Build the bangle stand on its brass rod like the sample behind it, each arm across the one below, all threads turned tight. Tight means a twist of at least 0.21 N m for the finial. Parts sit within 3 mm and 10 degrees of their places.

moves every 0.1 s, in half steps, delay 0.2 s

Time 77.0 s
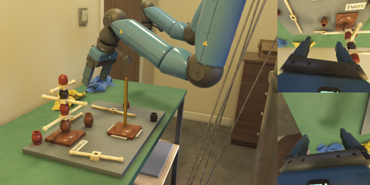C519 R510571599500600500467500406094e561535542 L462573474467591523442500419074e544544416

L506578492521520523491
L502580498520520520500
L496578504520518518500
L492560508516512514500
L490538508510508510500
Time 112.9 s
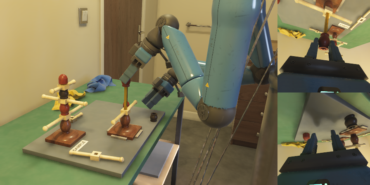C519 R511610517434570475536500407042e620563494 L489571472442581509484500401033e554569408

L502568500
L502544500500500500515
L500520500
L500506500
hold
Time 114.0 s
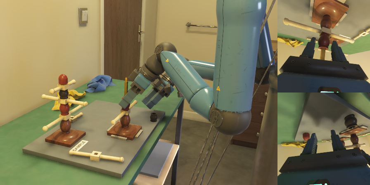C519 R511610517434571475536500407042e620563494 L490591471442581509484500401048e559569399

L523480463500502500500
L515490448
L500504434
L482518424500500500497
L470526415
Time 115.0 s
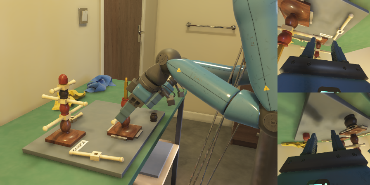C519 R511610517434570475536500407042e620563494 L488592440442581511482500402048e583561386

L471538451
L478530479
L488516494
hold
hold
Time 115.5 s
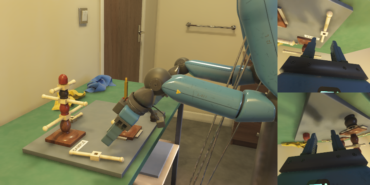C519 R511610517434570475535500407042e620563494 L480602424442581511482500402045e592561400

hold
hold
L494508502
L486518504
L476534505
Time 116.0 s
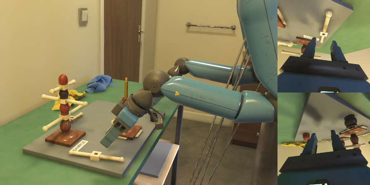C519 R511610517434570475536500407042e620563494 L480603424442581511482500402045e591561400

L470544505500502500500
L468546505
L472540505
L480528504
L488516502500500500460
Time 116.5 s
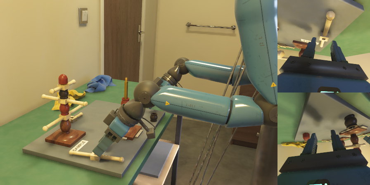C519 R511610517434571475535500407042e620563494 L474611425442581511481500402045e585563402

L494508502500500500460
L498504502500500500460
L500500500500500500461
L500500500
hold
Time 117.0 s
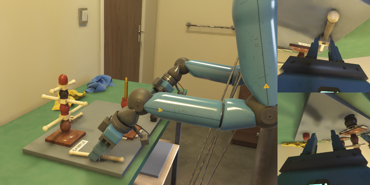C519 R511610517434570475536500407042e620563494 L470617426442581511481500402028e582565403

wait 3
L506484502
L514466504
L530446515
L545432529500502500500
L553426541500504500500
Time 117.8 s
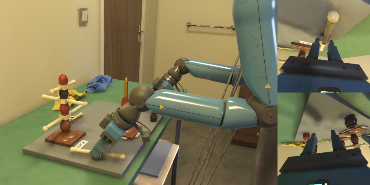C519 R511610517434571475535500407042e620563494 L471615426442581511481500402027e583564402

L553426551500506500500
L543426561500506500500
L526426569500506500500
L498430574502508498500
L472434575502508498500
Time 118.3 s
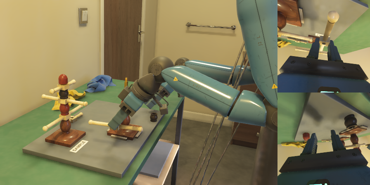C519 R511610517434570475536500407042e620563494 L484594438442581513478499402027e585562390

L460434573500508500500
L462432571500508500500
L488432564500506500500
L521434555500506500500
L541446545500506500500
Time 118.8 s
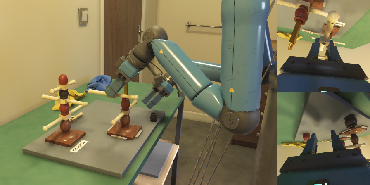C519 R511610517434571475535500407042e620563494 L478575458444581517471500404027e562569401

L547460535500504500500
L539478529
L527492525500502500500
L514500514
hold
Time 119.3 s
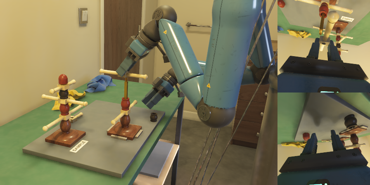C519 R511610517434570475535500407042e620563494 L488562470444581519467500405027e553569410

L500500500
hold
L500500500
L502508500
L502518502500502500500
L502524500
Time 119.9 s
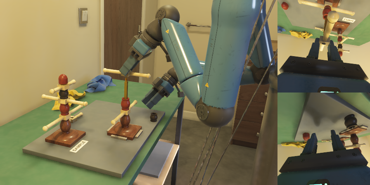C519 R511610517434570475535500407042e620563494 L489562472444581519467500406027e553569411

L500526498
L500528500
L500534500
L500552500
L500566500
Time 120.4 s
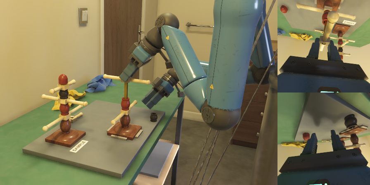C519 R511610517434571475536500407042e620563494 L490569472445581520466500406027e556569406

L500558500
L502540500502500500515
L502520500
hold
hold
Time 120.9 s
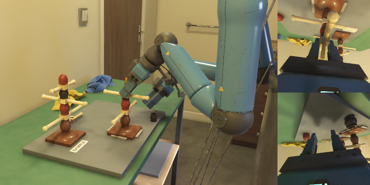C519 R511610517434571475536500407042e620563494 L490583472445581520466500406027e560568398

hold
hold
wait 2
R504490490502502500500 L506490496
R509478476502504500503 L514478490
R521462458500508500500 L523472477
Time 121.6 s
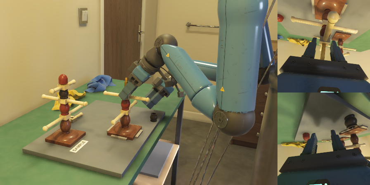C519 R511610517434571475536500407042e620563494 L490584472445581520466500406042e561568398

R537450447500512500506 L523474463
R557450445500514500500 L515488452
R567464454500514500500 L503506446
R563494470498512502500 L487524440
R550522483498510502500 L476538435
